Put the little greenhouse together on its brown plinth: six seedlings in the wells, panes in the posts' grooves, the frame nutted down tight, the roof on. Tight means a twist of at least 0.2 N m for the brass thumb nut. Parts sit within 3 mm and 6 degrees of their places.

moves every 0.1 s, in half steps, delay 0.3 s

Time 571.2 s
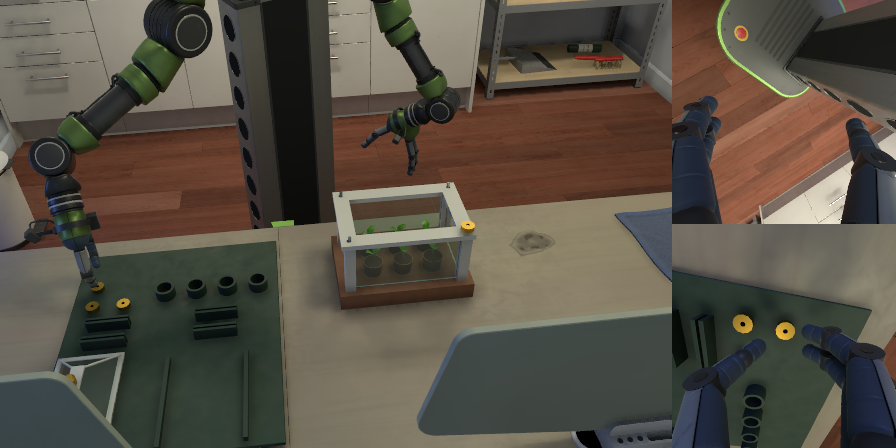C539 R371706471500600500463500593037t500473645i512526647m488526647e420610540 L530734613469594514414466538126t500575645i512426647m488426647e525612616

R500540502
R503544503
R500540502
R500532502
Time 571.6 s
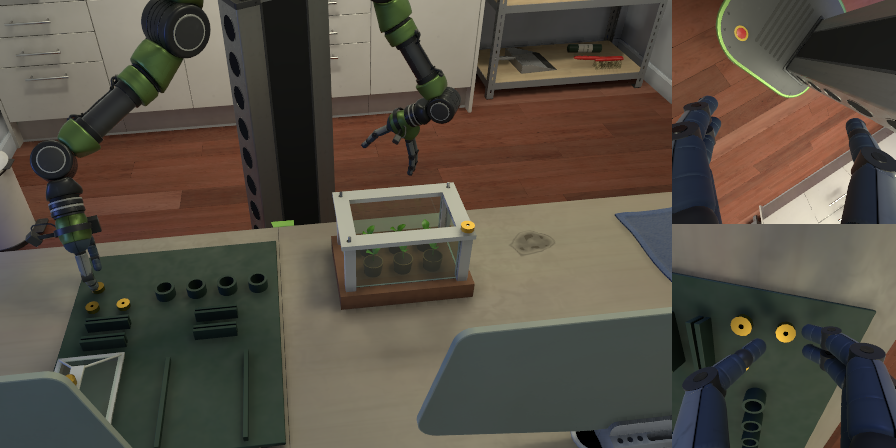C539 R371710471500600500463500593037t500473645i512526647m488526647e418609538 L530734613469594514414466538126t500575645i512426647m488426647e525612616

R500518502
hold
hold
hold
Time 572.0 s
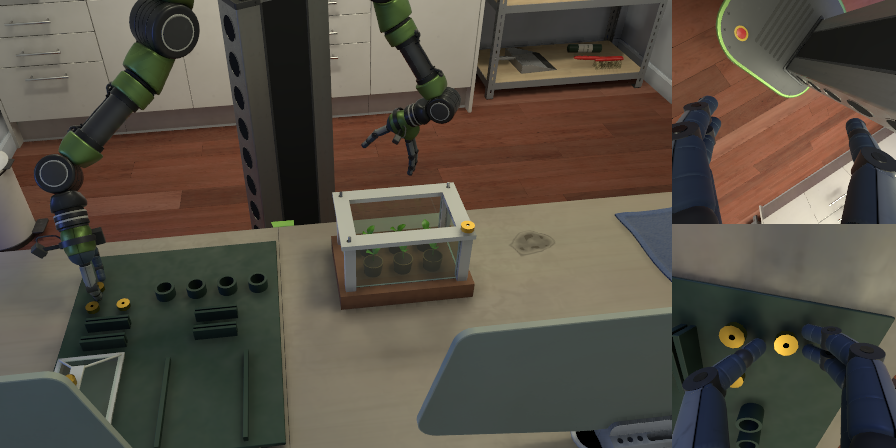C539 R371716471500600500464500593037t500473645i512526647m488526647e414607534 L530734613469594514414466538126t500575645i512426647m488426647e525612616

Rt500503501i500496500m500495500
Rt500511501i500488500m500488500
Rt500511500i500488500m500487500
Rt500502499i500498499m500498499
R500502502t500506498i500496499m500495499
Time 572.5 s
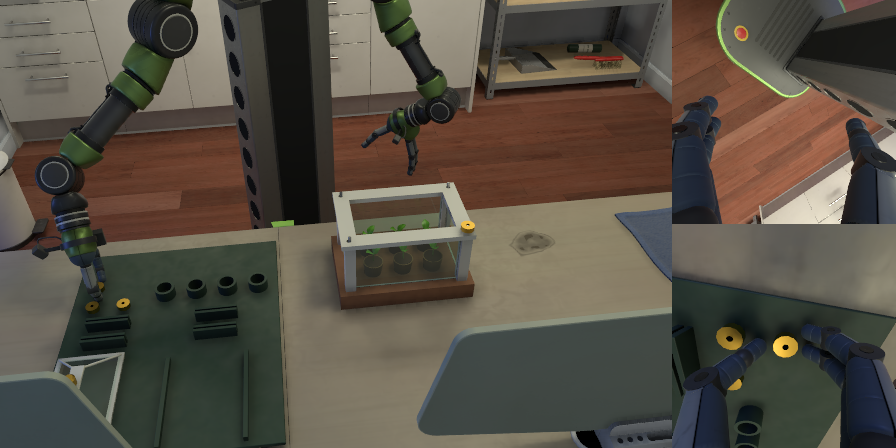C539 R372716471500600500464500593030t500475646i512523647m488523647e414607534 L530734613469594514414466538126t500575645i512426647m488426647e525612616

Rt500509497i500494498m500494498
Rt500510497m500492498
Ri500494498
Rt500507498
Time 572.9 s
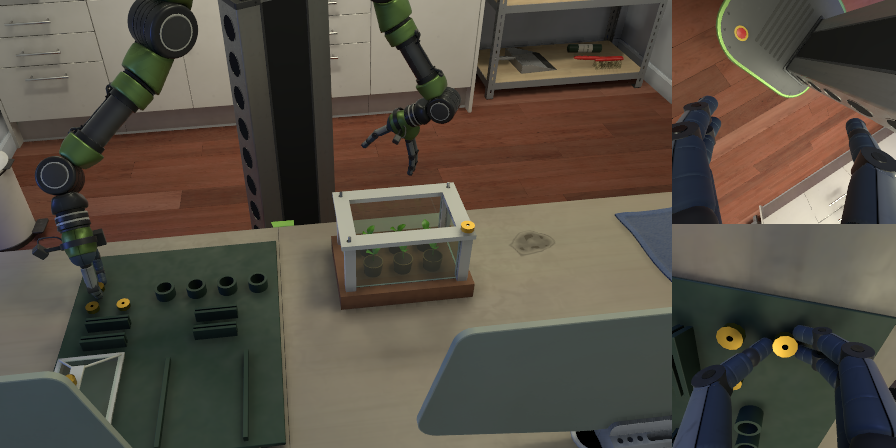C539 R372716471500600500464500593017t500483645i512516646m488517646e414607534 L530734613469594514414466538126t500575645i512426647m488426647e525612616

hold
hold
R506480501498498500500
R517458504498496500500
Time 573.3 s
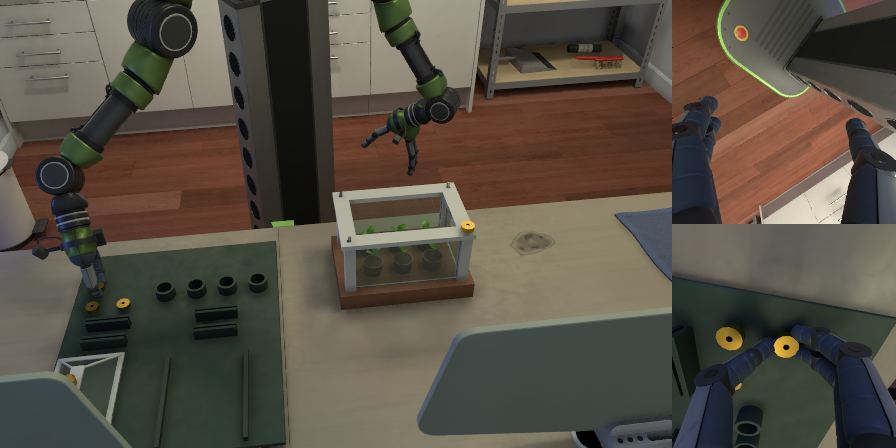C539 R372716471500600500464500593016t500483645i512516646m488516646e414607534 L530734613469594514414466538126t500575645i512426647m488426647e525612616

R541440508500486500500
R568434516500476500500
R596438520500464500500
R613444524500458500500
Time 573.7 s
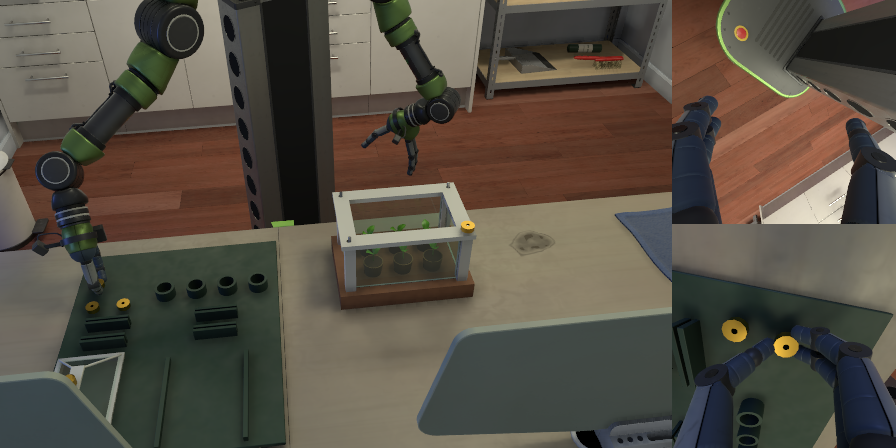C539 R374711471500600500461500592016t500483645i512516646m488516646e420609539 L530734613469594514414466538126t500575645i512426647m488426647e525612616

R619448524500454500500
R617452525500454500500
R615454523500452500500
R612456522500452498500
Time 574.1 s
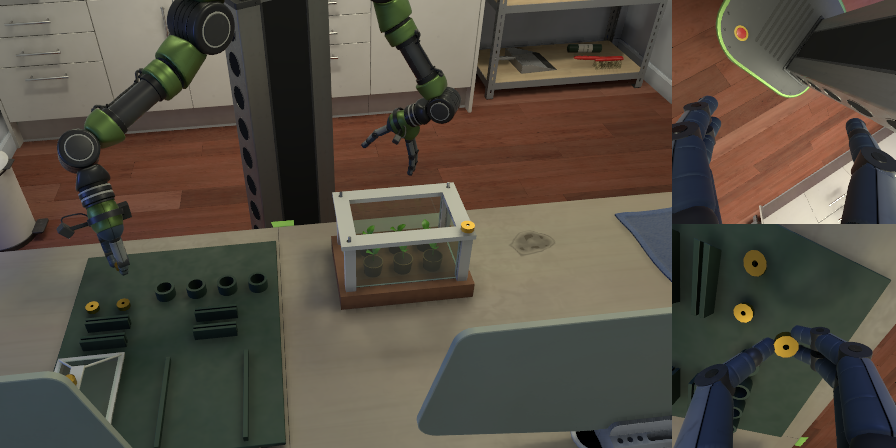C539 R392701475500600500441500581016t500483645i512516646m488516646e432612550 L530734613469594514414466538126t500575645i512426647m488426647e525612616

R608456521501452498500
R606458521501454498500
R604460522500454498500
R604462520500452498500
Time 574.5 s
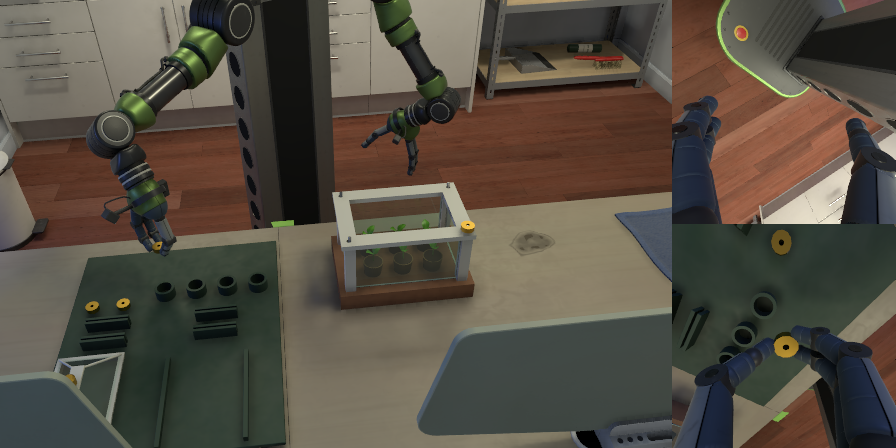C539 R411694478499600500421500561016t500483645i512516646m488516646e439612560 L530734613469594514414466538126t500575645i512426647m488426647e525612616

R602462520500452498500
R602464520501452498500
R599466519500454498500
R599468519500454498500
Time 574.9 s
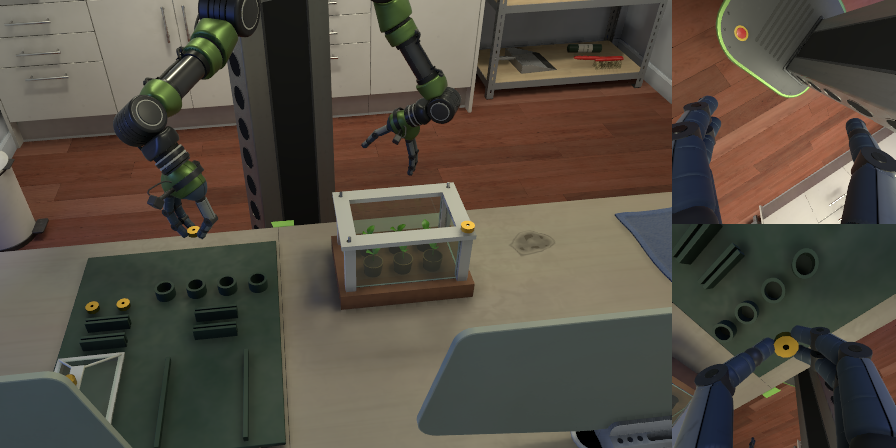C539 R429687482499600500407499537016t500483645i512516646m488516646e441611567 L530734613469594514414466538126t500575645i512426647m488426647e525612616

R599468519500454498500
R599468519501452498500
R599470519501452498500
R599470519501452498500
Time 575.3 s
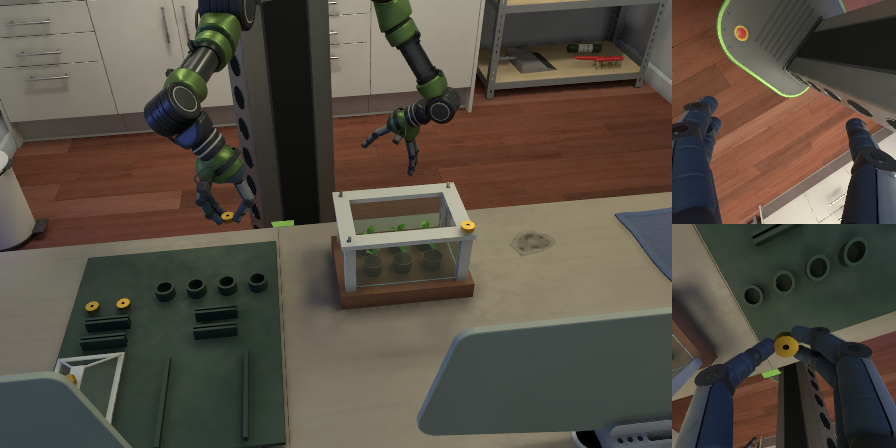C539 R446681485499600499401499511016t500483645i512516646m488516646e438611571 L530734613469594514414466538126t500575645i512426647m488426647e525612616

R601472518500454498500
R601472518500454498500
R601474518500454500500
R601476518502452500500
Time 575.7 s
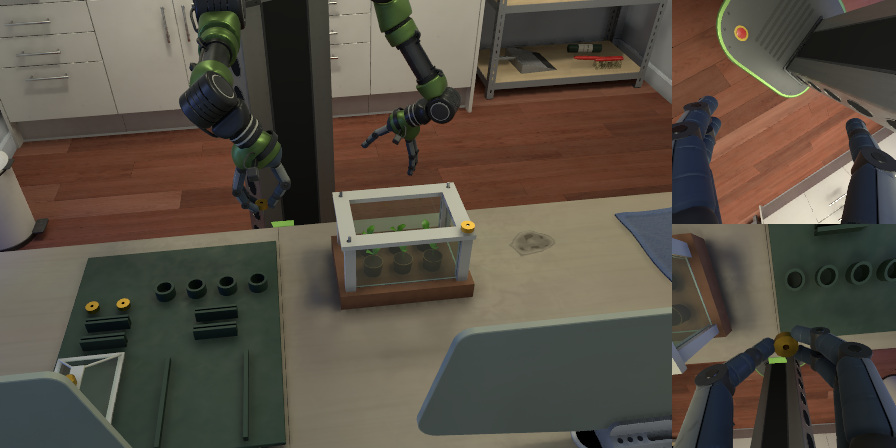C539 R463676488499600500402499482016t500483645i512516646m488516646e435611570 L530734613469594514414466538126t500575645i512426647m488426647e525612616

R603478518501452498500
R606478519501452498500
R608478519501454498500
R608478519501454498500
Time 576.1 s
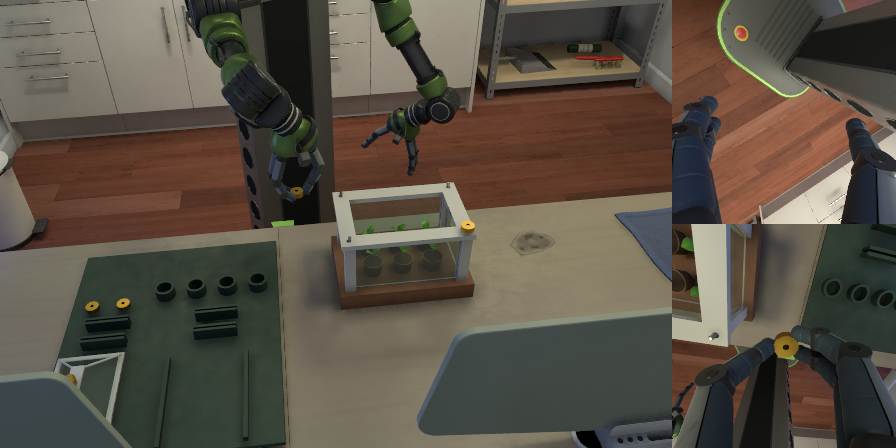C539 R480672491499600500410499456016t500483645i512516646m488516646e433612564 L530734613469594514414466538126t500575645i512426647m488426647e525612616

R610480520501454498500
R610482520502452500500
R612482522500452500500
R614482521500452500500
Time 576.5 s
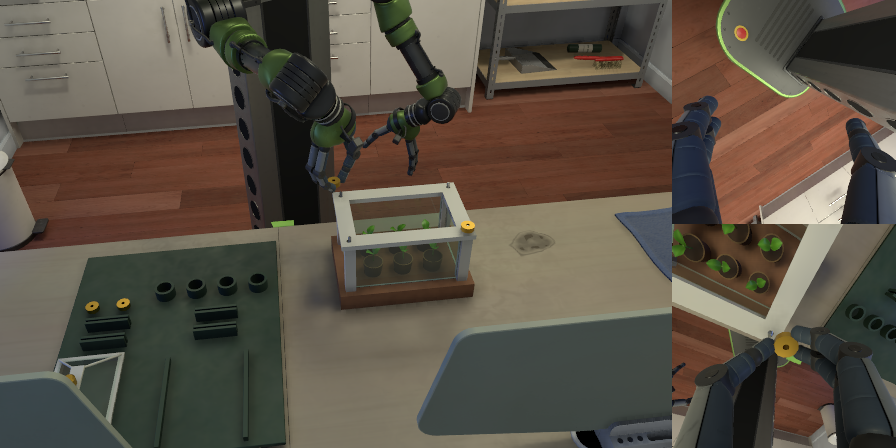C539 R498669494499600500426499433016t500483645i512516646m488516646e437612554 L530734613469594514414466538126t500575645i512426647m488426647e525612616

R617482523501454498500
R621482524501454498500
R624480525501454498500
R626480525500454500500
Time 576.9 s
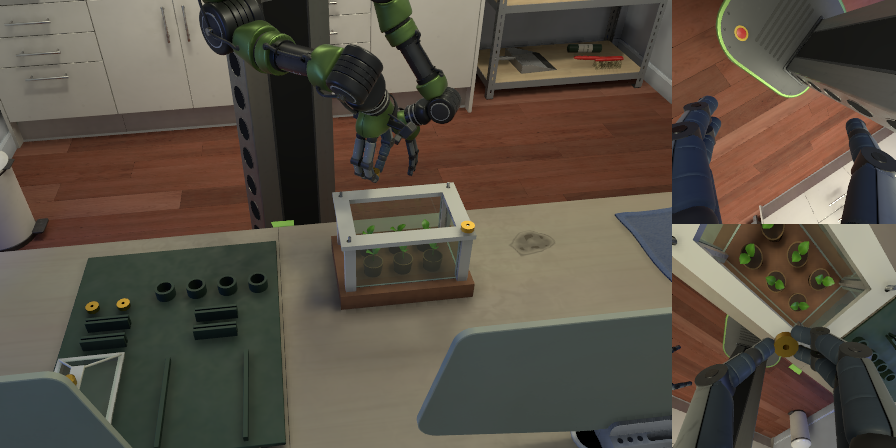C539 R518666498499600499448499415016t500483645i512516646m488516646e448611544 L530734613469594514414466538126t500575645i512426647m488426647e525612616

R622488526500456500500
R612498522500462500500
R583518519501474498500
R552532512501486498500
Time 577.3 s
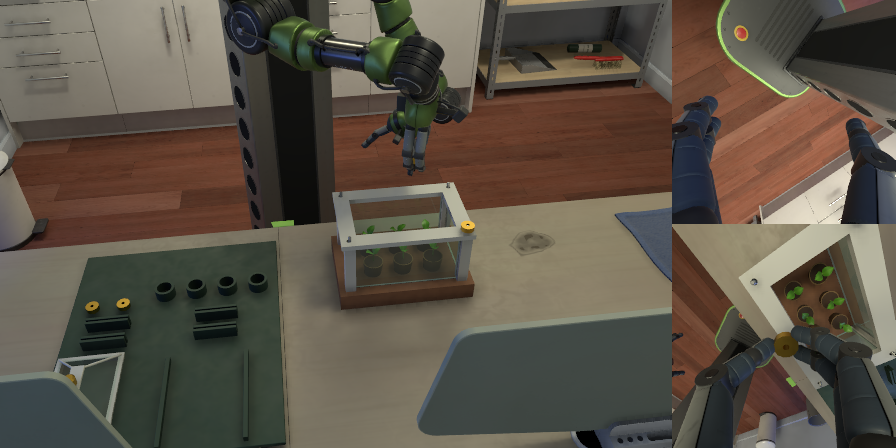C539 R540663501499600499473499404016t500483645i512516646m488516646e465606535 L530734613469594514414466538126t500575645i512426647m488426647e525612616

R522528507
R507514502500498498500
hold
R498500500
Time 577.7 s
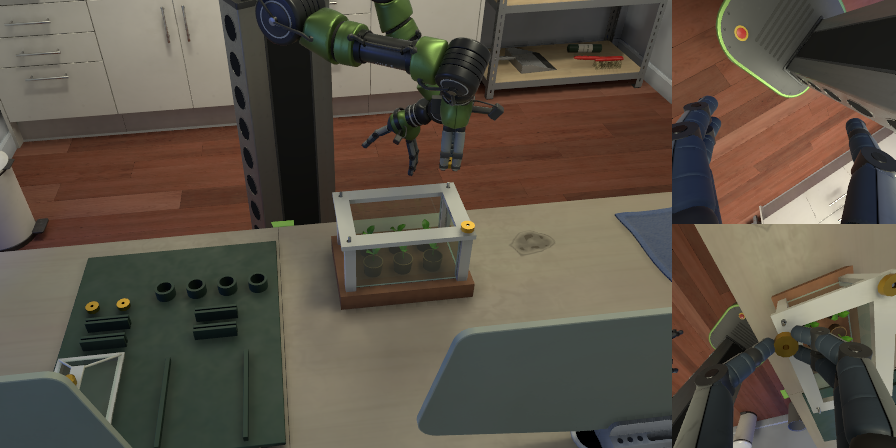C539 R552668504499600500484500401016t500483645i512516646m488516646e476600531 L530734613469594514414466538126t500575645i512426647m488426647e525612616

hold
hold
R498502500
R498506500m500492497
R496510501
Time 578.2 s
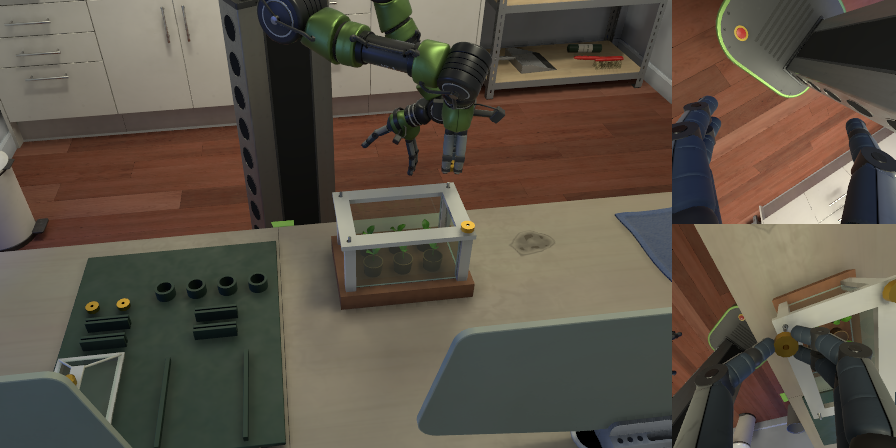C539 R552668504499600500485500401016t500483645i512516646m488516646e476600531 L530734613469594514414466538126t500575645i512426647m488426647e525612616

R496512501
R496512501
R498512500
R498512500
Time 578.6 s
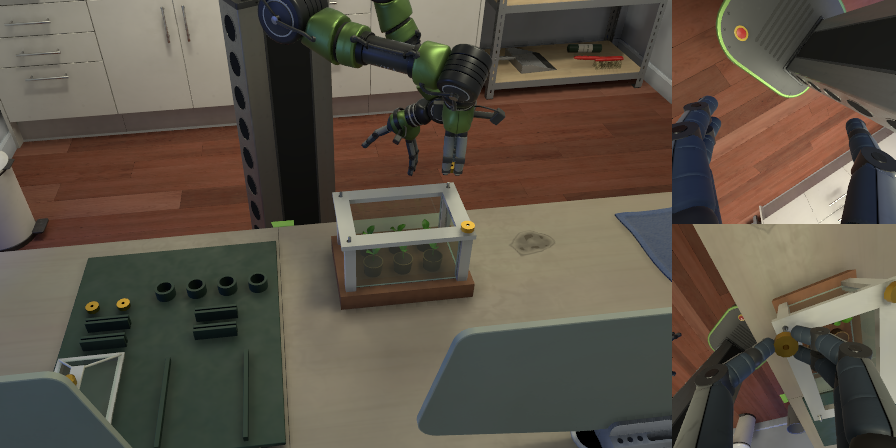C539 R552670504499600500484500401015t500483645i512516646m488516646e476600531 L530734613469594514414466538126t500575645i512426647m488426647e525612616

R498512500
R498512500
R498512500
R497512503
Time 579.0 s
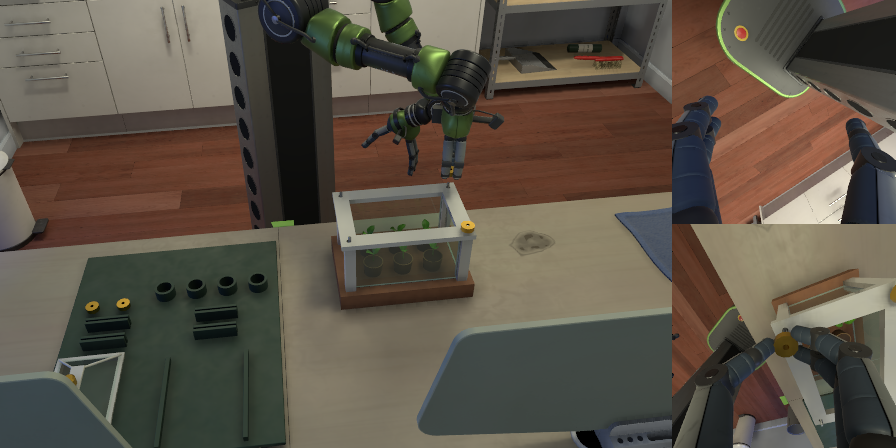C539 R552672504499600500484500401015t500483645i512516646m488516646e477600531 L530734613469594514414466538126t500575645i512426647m488426647e525612616

R497512503
R498512500
R498514500
R498514500
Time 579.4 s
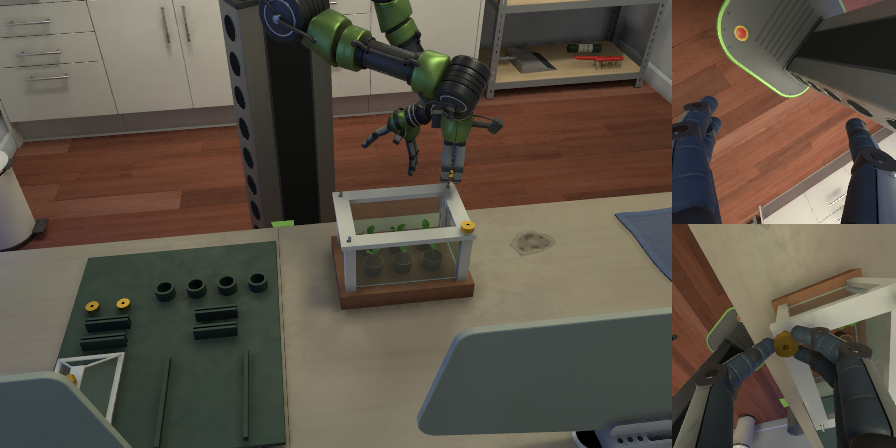C539 R551674504499600500484500401015t500483645i512516646m488516646e477600531 L530734613469594514414466538126t500575645i512426647m488426647e525612616

R498514500
R498512500
R498510500
hold
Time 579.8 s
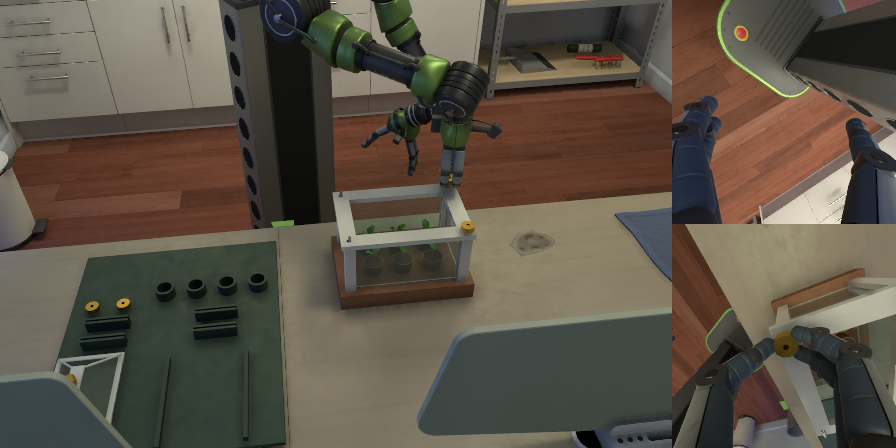C539 R551677504499600500484500401015t500483645i512516646m488516646e478599530 L530734613469594514414466538126t500575645i512426647m488426647e525612616

R497504503t500506498i500496499m500494498
Rt500507498m500493498
R498498500i500495499
R498498500
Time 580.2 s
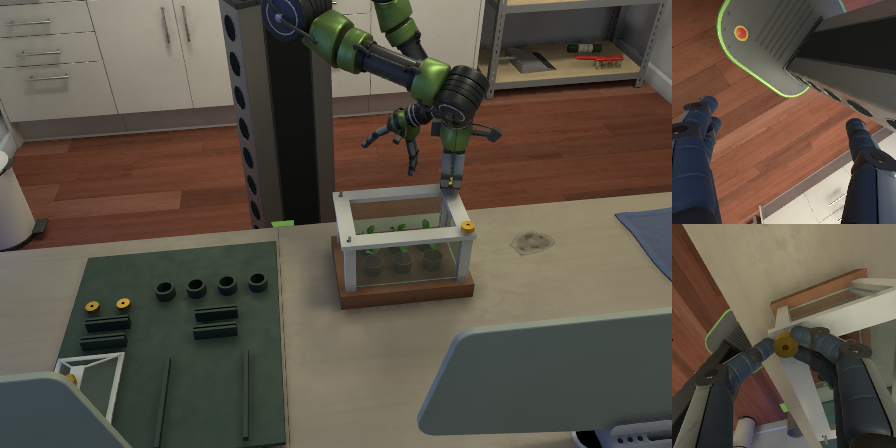C539 R552678504500600500484499401015t500483645i512515646m488516646e478599530 L530734613469594514414466538126t500575645i512426647m488426647e525612616

hold
hold
hold
hold
R497500503500538498500t500509496i500494498m500492497
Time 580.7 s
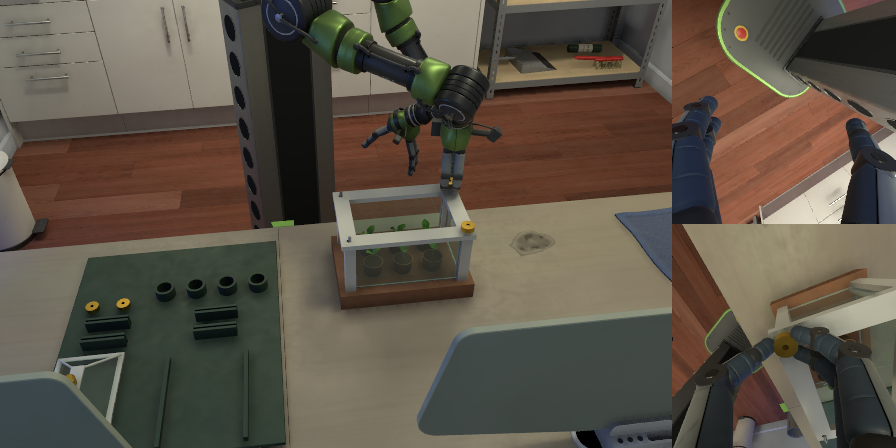C539 R552678504500600500484500401016t500483645i512515646m488516646e478599530 L530734613469594514414466538126t500575645i512426647m488426647e525612616

R497500503500576498500
R497500503500604498500m500491497
R497498503500612498500t500509497
R497498503501616498500
R499498502501616498500
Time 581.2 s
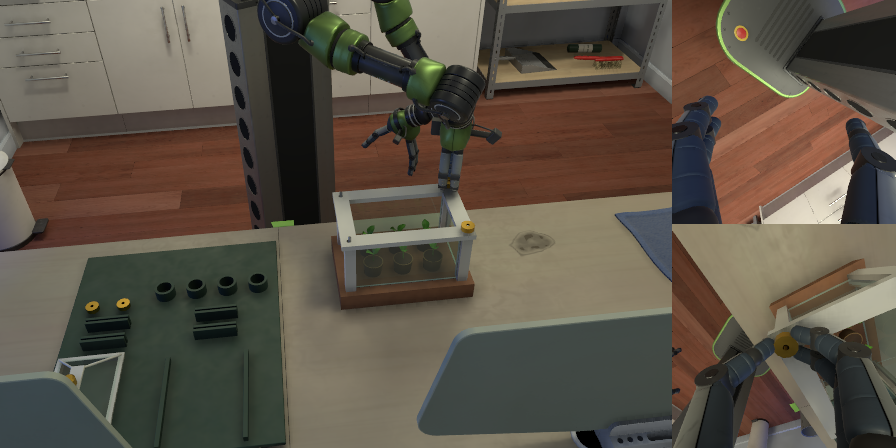C539 R552678504500600499460499408015t500483644i512515646m488516646e472603533 L530734613469594514414466538126t500575645i512426647m488426647e525612616

R499500502500616498500
R499500502500616498500
R499498502500616498500
R499498502499610496500
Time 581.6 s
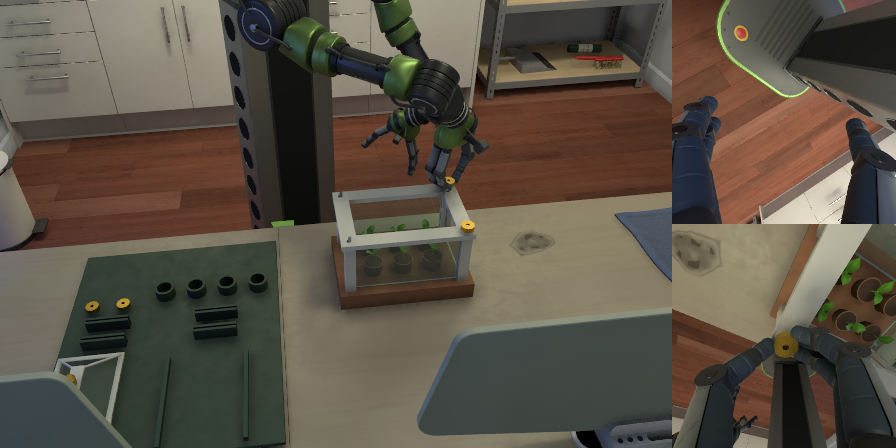C539 R551678504499600500412499453015t500483645i512515646m488515646e462607540 L530734613469594514414466538126t500575645i512426647m488426647e525612616

R500498502497578497500
hold
hold
R500498502500504498500
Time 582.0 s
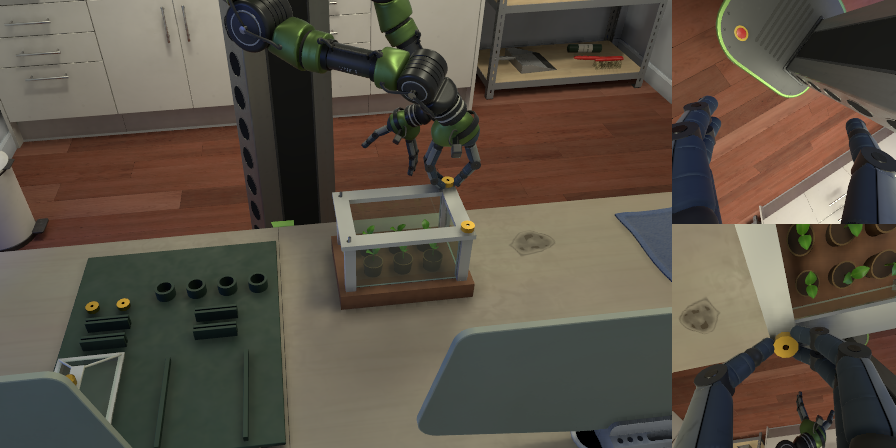C539 R551678504499600501402499517015t500483645i512515646m488515646e458609545 L530734613469594514414466538126t500575645i512426647m488426647e525612616

hold
hold
R498498500500496500500t500505499i500497499m500496499
R498498500500486500500t500501500i500499500m500499500
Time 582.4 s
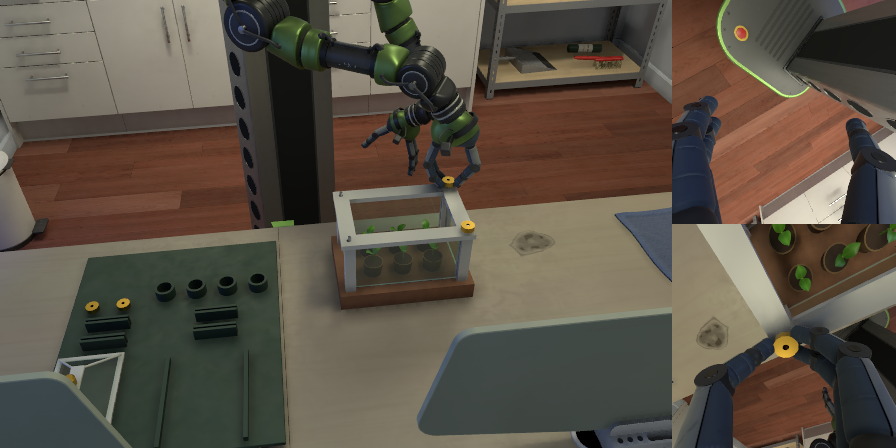C539 R551678504500600500404500528015t500483645i512515646m488515646e457609545 L530734613469594514414466538126t500575645i512426647m488426647e525612616

R498498500500456500500t500499500i500502500m500502500
R498498500500422500500t500497500i500503500m500503500
R498496500500392500500t500496500i500504500m500504500
R498494500500376500500i500503500m500504500
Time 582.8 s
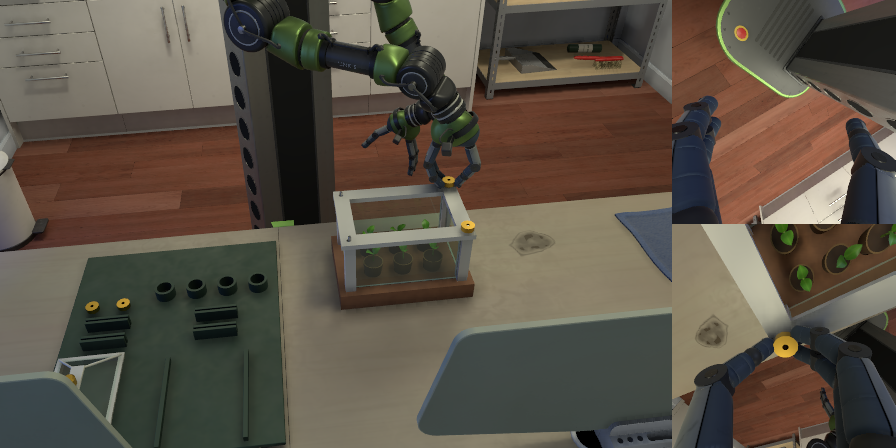C539 R551678504500600500402500519017t500482645i512516646m488516647e457609545 L530734613469594514414466538126t500575645i512426647m488426647e525612616

R500494500502368500500
R500496502502366500500i500503500m500502500
R502496501502366500500t500499500m500502500
R500496502502366500500
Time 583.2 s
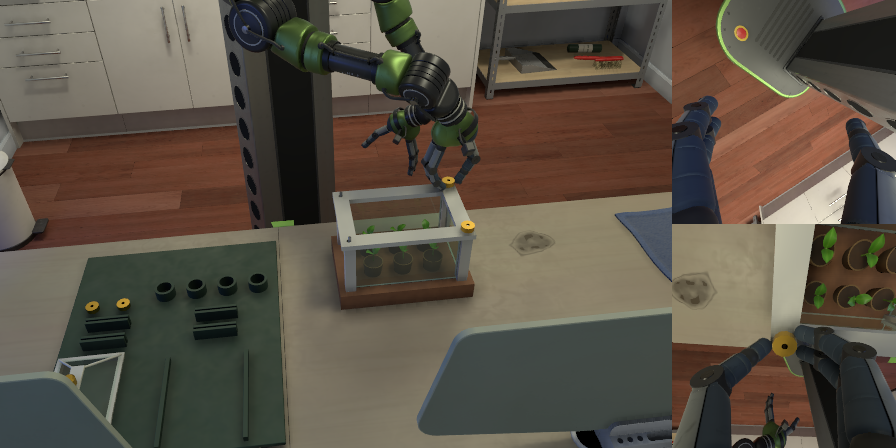C539 R551678504499600499411499454025t500478645i512520646m488520646e463607540 L530734613469594514414466538126t500575645i512426647m488426647e525612616

R500496500502364500500t500499500
R498496500502364501500t500499500
R499498502500366502500
R497498503501366504500
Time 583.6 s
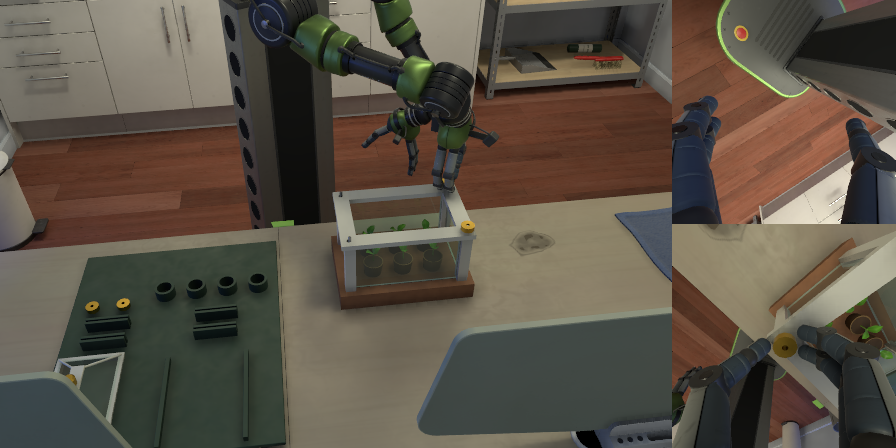C539 R552678504501600499471499404028t500477645i512522646m488522646e475601532 L530734613469594514414466538126t500575645i512426647m488426647e525612616

R497498503501366504500
R497496503501364504500
R497496503499366502500
R496496501499366502500
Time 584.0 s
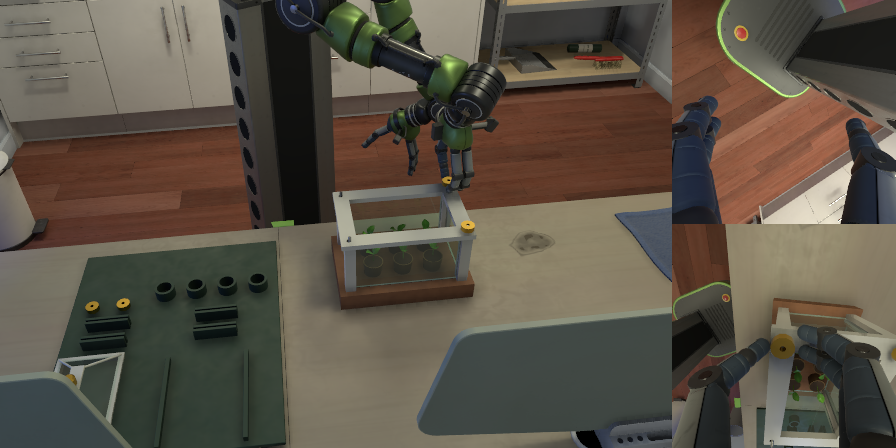C539 R552678504501600500548499412029t500477645i512522646m488522646e488592527 L530734613469594514414466538126t500575645i512426647m488426647e525612616

R496496501499366502500
R496496501499364502500
R496498501498364500500
R496500501498364500500
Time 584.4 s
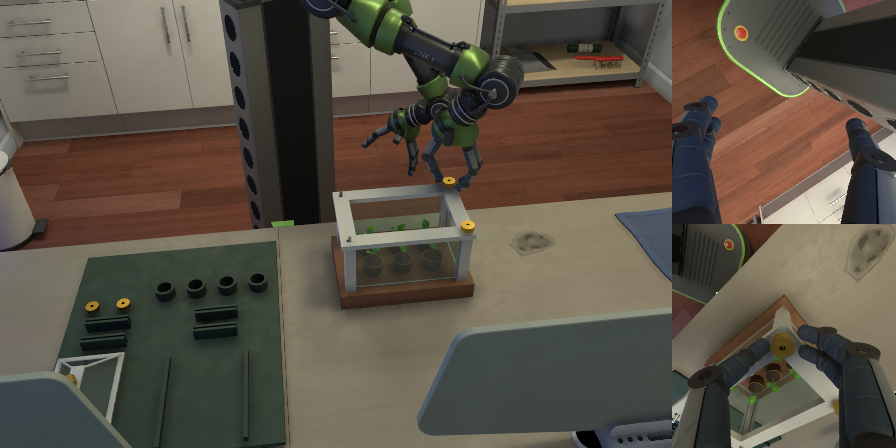C539 R552678504501600500596499472029t500477645i512522646m488522646e495588530 L530734613469594514414466538126t500575645i512426647m488426647e524612616

R496498501498366500500
R496498501498366500500
R496498501498366500500
R496498501498364500500
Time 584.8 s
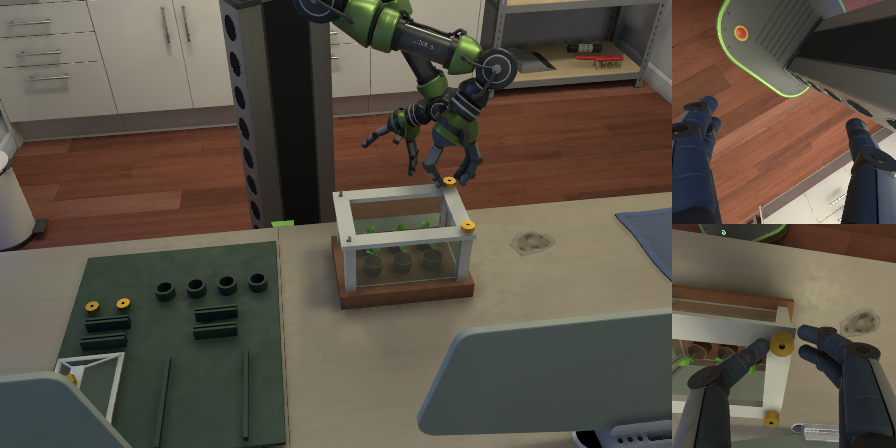C539 R552678504501600501587499550029t500476645i512522646m488522646e489595538 L530734613469594514414466538126t500575645i512426647m488426647e524612616

R496498501498364499500
R496498501498366499500
R496498501498366499500
R496498501498366499500
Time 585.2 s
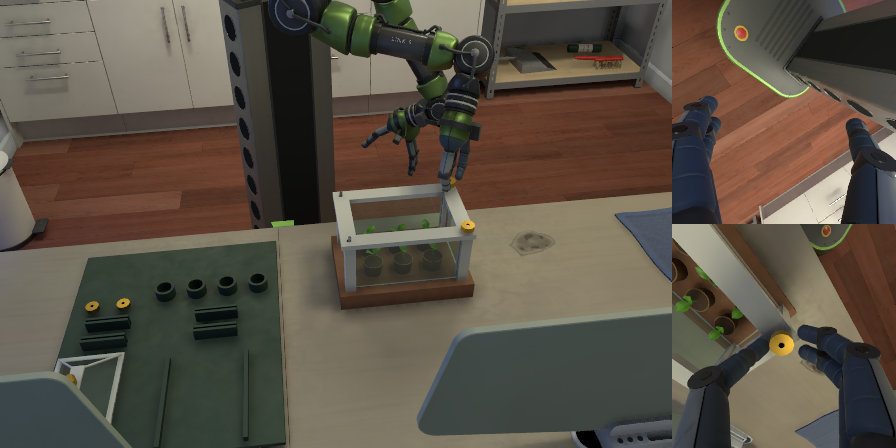C539 R552678504499600501525499597029t500476645i512522646m488522646e475603544 L530734613469594514414466538126t500575645i512426647m488426647e525612616

R498500499499370496500
R498498499499376496500
R500498498499398496500
R500498498499436496500
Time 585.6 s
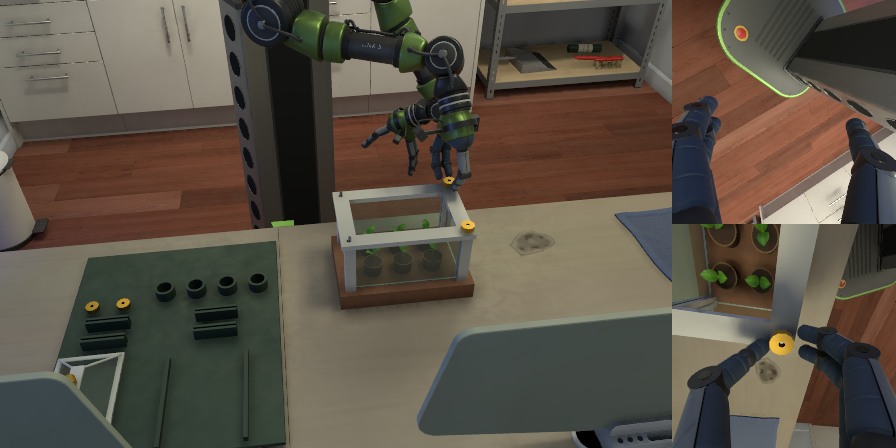C539 R551678504498600500449499586029t500476645i512522646m488522646e462608547 L530734613469594514414466538126t500575645i512426647m488426647e525612616

R500498500
hold
hold
hold
